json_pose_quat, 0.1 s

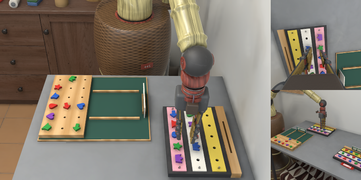R 762 -98 82, 0 0 -100, -41 -91 0, 29. Base. Camera 1393 -510 871, -72 27 -64, 35 94 1
{"arm": {"position": [0.762, -0.098, 0.082], "rotation": [0.002, 0.978, -0.210, -0.001], "gripper": 0.029}, "base": [0.000, 0.000, 0.000]}

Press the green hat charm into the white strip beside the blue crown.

{"arm": {"position": [0.733, -0.147, 0.084], "rotation": [0.001, 0.971, -0.239, -0.003]}}
